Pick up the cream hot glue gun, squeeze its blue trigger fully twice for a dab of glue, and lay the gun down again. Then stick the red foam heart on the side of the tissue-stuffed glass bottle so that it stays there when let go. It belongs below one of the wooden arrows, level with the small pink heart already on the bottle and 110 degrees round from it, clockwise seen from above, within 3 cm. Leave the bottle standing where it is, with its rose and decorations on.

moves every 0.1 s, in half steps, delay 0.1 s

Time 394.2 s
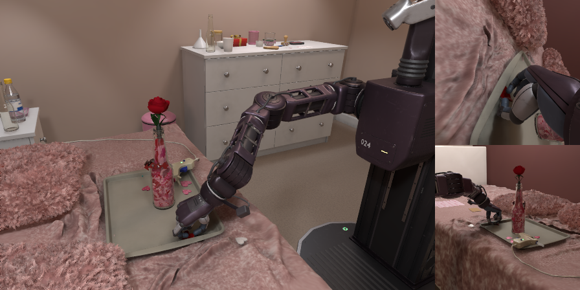C524 R482625395488597523409498460005t515526590i515550591m506537559r492534552l482533547e533566456

Rt500502500
R500498500i500499500
Rt500499501i500500501m500500505r500499504l500499504
R500498500503498503500t500502499i500499500m500500504l500499503
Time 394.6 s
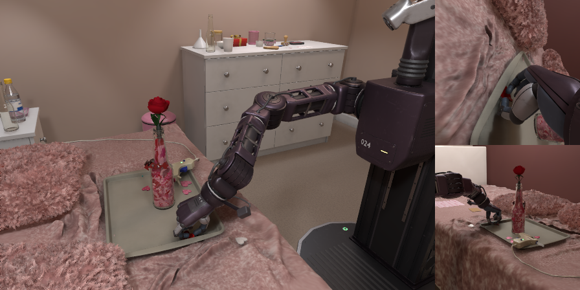C524 R482625395488597523409499459004t515527590i515549591m506536557r492535551l483534547e534566456

R503500500507494503500m500500502r500500501l500499501
R504500498511492506500t499504499i500498499m500500498r500500498l500500498
R504498498511494506500t500503500
R503498500509496505500i500499500m500500498r500500498
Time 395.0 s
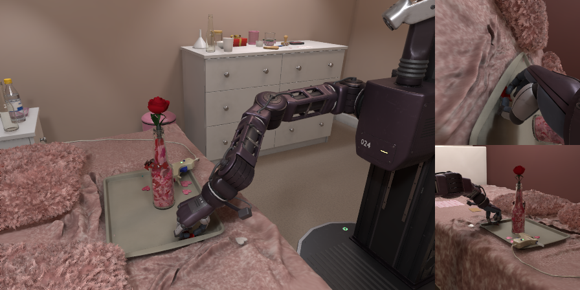C524 R482625395485595528410498456002t514528590i515548591m506536560r492534553l482533548e534566455

Rm500500498l500501499
Ri500502501m500500501r500500501l500500501
Rt500501500
Rt500502501
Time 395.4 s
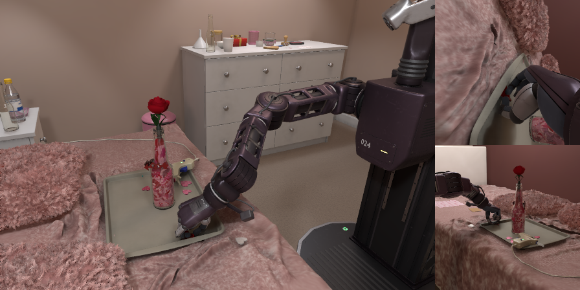C524 R483625395483594530411498455002t515528590i516548591m506536559r492534552l482533548e534566454

Rt499500500i500496500m499500503r500500503l500500502
hold
Ri500495500
R503500500t500501500
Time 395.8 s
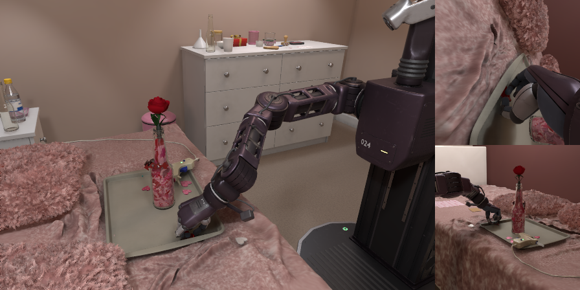C524 R482625395483594530411498455001t514528591i516546591m505536562r492534555l482533550e534566454

Rt500504499i500499499m500501500r500500499
Rt501505498i501498498m500500498r500500497l500500498
Rt501505498i501498498m500500497
Rt501505498i500497499r499500497l501500498
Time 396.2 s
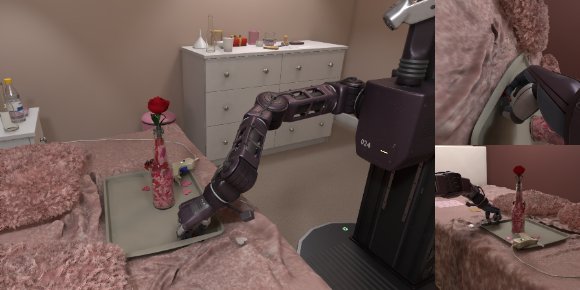C524 R483625395483594530411498455000t514530590i516544590m505536561r492534554l482533549e534566454

R502500501t501504499m500500497r499500498l501500498
Rt501504499i500499500r500500498
Rt501505498i500498499m500500498r500500498l500500498
Rm500500498r500501498l500500498
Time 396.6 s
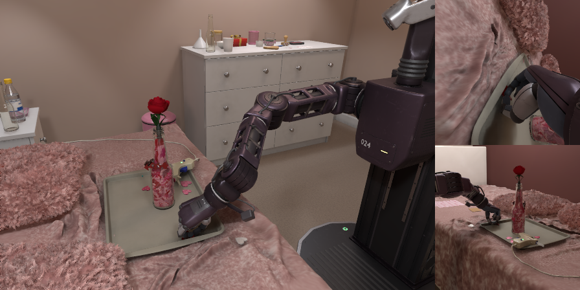C524 R483625395483594530411498455000t514531590i516542590m505536557r492534551l482533547e534565454

R503500500
Rm500501498r500501498l500501499
Rt501505498i501497499l500501499
Rt501506498m500501498l500501499
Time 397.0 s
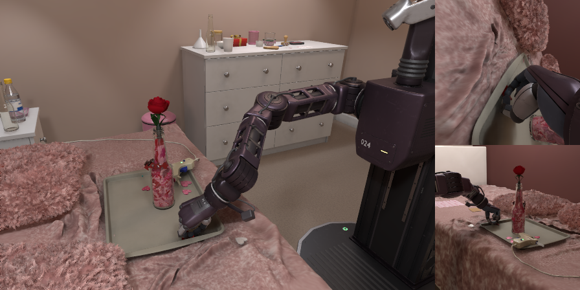C524 R483625395483594530411498455000t514531590i516542590m505537555r492535549l482534545e534565455

Rt501507497i501496498r500501499l500501499
Rt501508496i500495497
R500500500t501509495i500494497
R500498500t502510495
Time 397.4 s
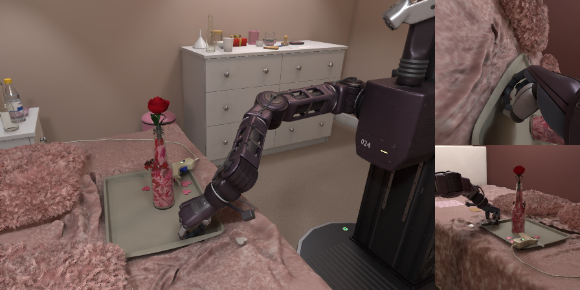C524 R483625395483594530411498455000t515532590i518541589m505537553r492536548l482535544e534565455

R501498498i499494497
Rt502511494i500493497
R501496498
Rt502510495i500495498m500500499r500500499l500500499
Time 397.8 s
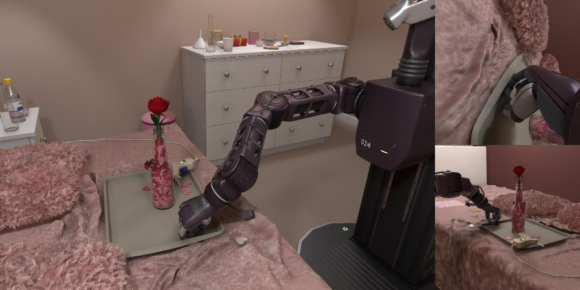C524 R483625395483594530411498455000t514532591i517541590m505537553r492536548l482535544e534565454

Rt501507496i500498499
hold
Rt502506496
Rm500500501
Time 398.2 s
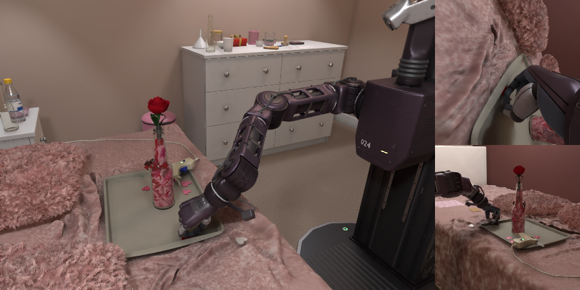C524 R483624395483594530411498455000t514532591i516541590m505537553r492536547l481535543e534565454

hold
R500498500r500500501l501500501
R500496500
R501494498
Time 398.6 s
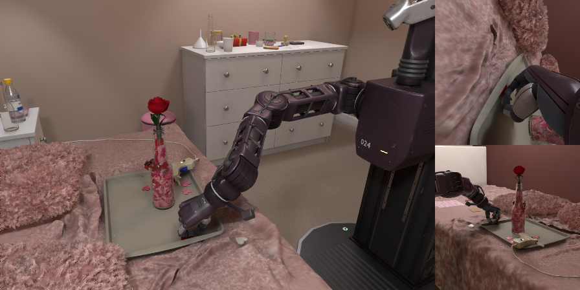C524 R483624395483594530411498455000t514532591i516541590m505537553r492536547l482535543e534565454

R501494498
R500494497t501506497m500500501
R500492497i500498500
R500492497
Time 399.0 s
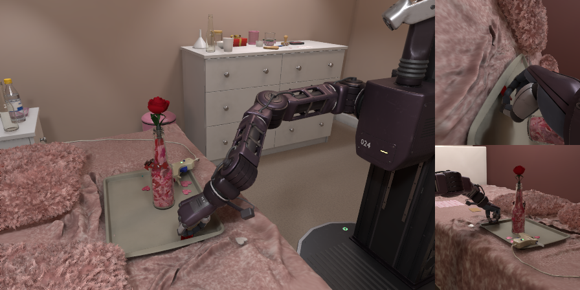C524 R483623395483594530411498455000t514532591i516541590m505537554r492536548l482535544e534565454

R500492497
R500492497i500498499
Rr500500501
hold
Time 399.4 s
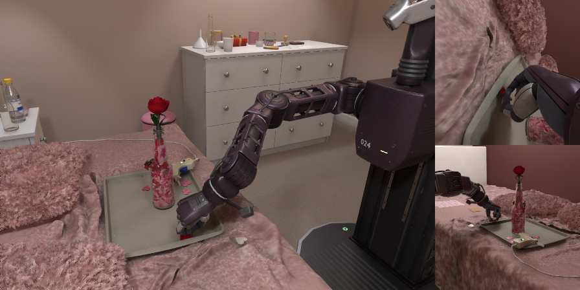C524 R482622394483594530411498455000t514532591i516542591m505537554r492536548l482535544e534564454

hold
R501496498
R501494498
R500492500
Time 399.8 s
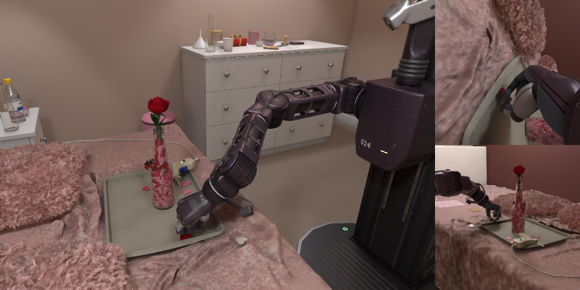C524 R482621394483594530411499455000t514532591i516542591m505537554r492536549l482535544e535564454

R500490500
R499488502
R497486500
R497486503
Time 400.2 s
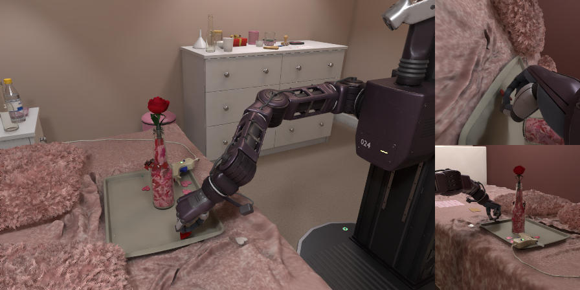C524 R482620394483594530411499455000t514532591i516542591m505537554r492536549l482535544e534563454

R496484505
hold
hold
hold
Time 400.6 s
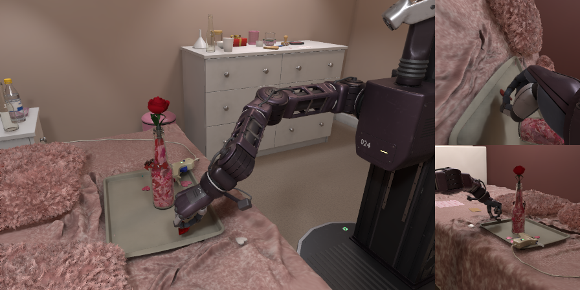C524 R481617395483594530411498455000t514532591i516542591m505537554r492536549l482535544e534562455

R498492509513492503500
R493484518525482504500
R491480524532478508500e501480498
R491480524535478508500
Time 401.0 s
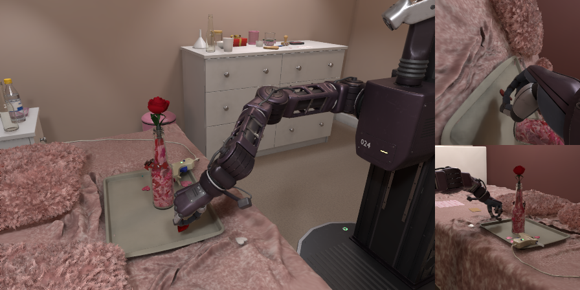C524 R480616398479590538414502448000t514532591i516542591m505537554r492536549l482535544e534560455

R492478522535478508500
R493480525533480506500
R493480525532480508500
R493482525532478508500
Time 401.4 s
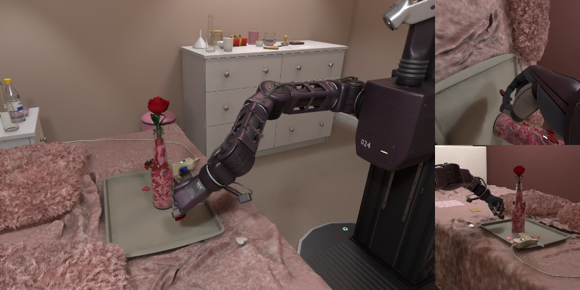C524 R477611403468578554423511438000t514532591i516542591m505537554r492536549l482535544e534557455

R491482524533478506500
R490480525533478506500
R493480525532480508500
R493482525532480508500
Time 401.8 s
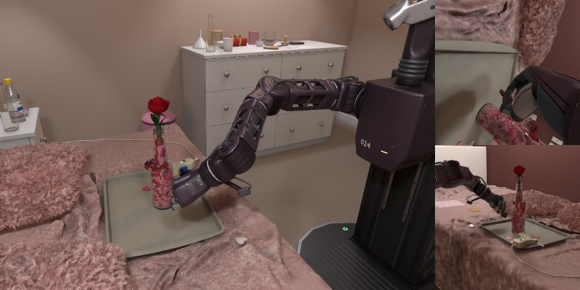C524 R475608408455563564432522430000t514532591i516542591m505537554r492536549l482535544e534554457

R493484525533480506500e501480506
R488488524533480506500
R473498527523484506500
R459508529513492503500
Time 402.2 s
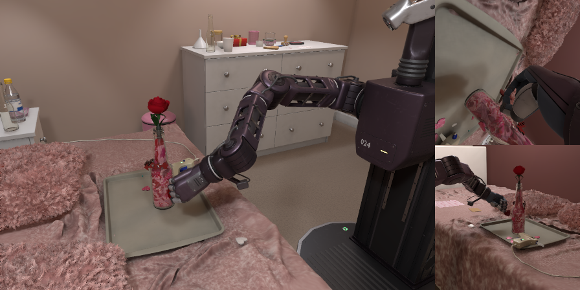C524 R472604413443545569440535428000t514532591i516542591m505537554r492536549l482535544e533552458

R467508522504496501500
hold
hold
hold
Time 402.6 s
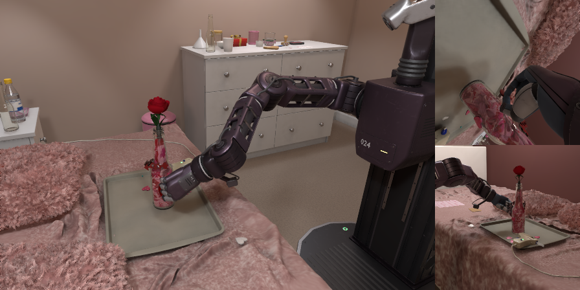C524 R467606417441542568442537427000t514532591i516542591m505537554r492536549l482535544e532553460

hold
R499498507
R499498514
R499498517
R502498514
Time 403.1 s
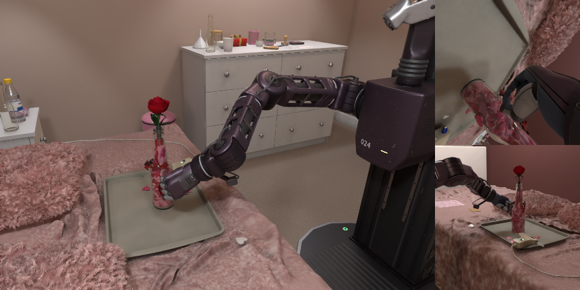C524 R466606419441543568442537427000t514532591i516542591m505537554r492536549l482535544e532553462

R502498510
R501498508
R501498506
R502500504
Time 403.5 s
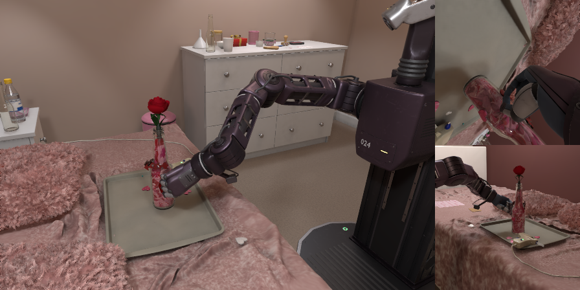C524 R466605421441543568442537427000t514532591i516542591m505537554r492536549l482535544e531552464

Rt501504498
R502498501
hold
hold
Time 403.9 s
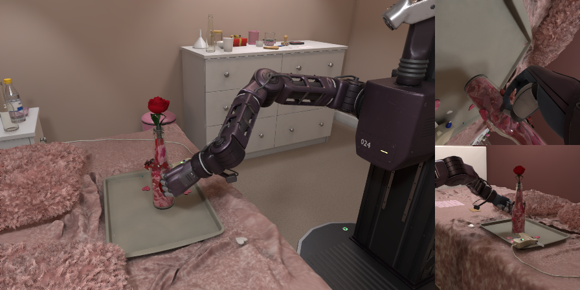C524 R466605421441543568442537427000t514532591i516542591m505537554r492536549l482535544e531552464

hold
R503498497
hold
R502500494
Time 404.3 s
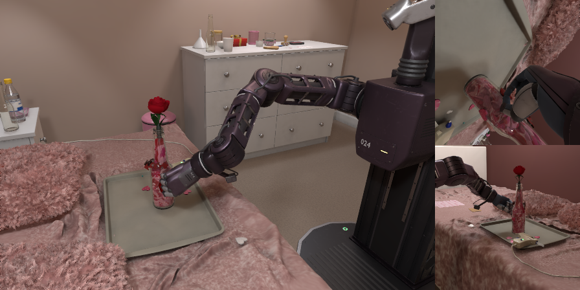C524 R466605421441543568442537427000t514532591i516542591m505537554r492536549l482535544e531552464

R502500494
hold
R503500497
hold
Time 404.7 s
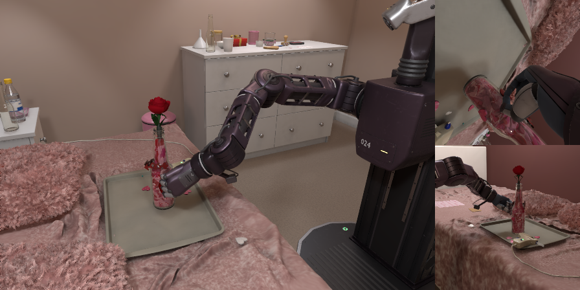C524 R466606420441543568442537427000t514532591i516542591m505537554r492536549l482535544e531552463

hold
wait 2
R502498501
R502498504
hold
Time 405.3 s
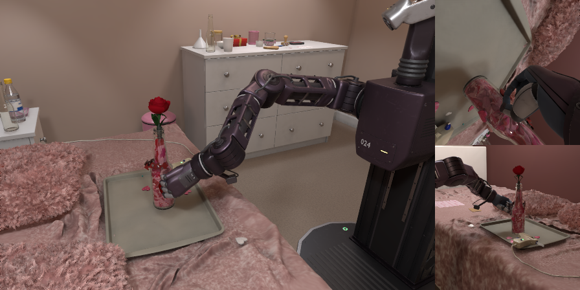C524 R466606420441543568442537427000t514532591i516542591m505537554r492536549l482535544e531552464

hold
hold
hold
hold
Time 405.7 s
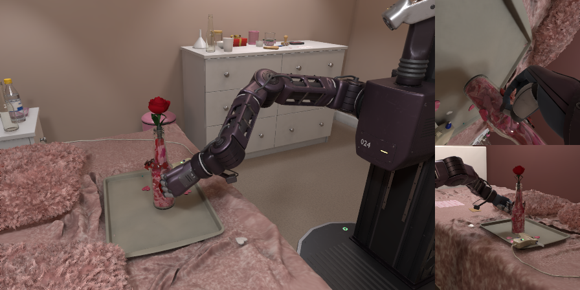C524 R466606421441543568442537427000t514532591i516542591m505537554r492536549l482535544e531552464

R502498501
hold
hold
R502498501
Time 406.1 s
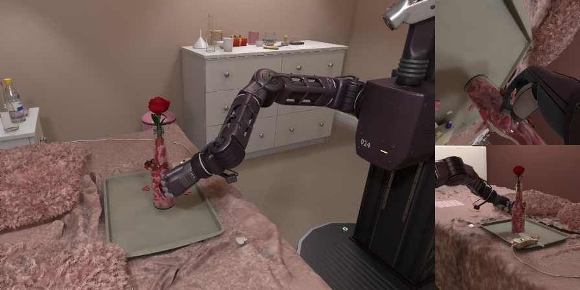C524 R466606421441543568442537427000t514532591i516542591m505537554r492536549l482535544e531552464

hold
hold
hold
hold
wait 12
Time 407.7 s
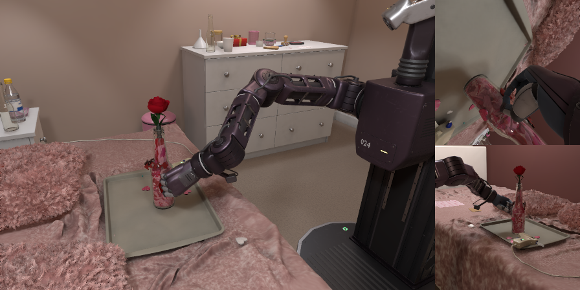C524 R466606421441543568442537427000t514532591i516542591m505537554r492536549l482535544e531552464

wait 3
R501498498
R503498497
hold
R503498497
hold
hold
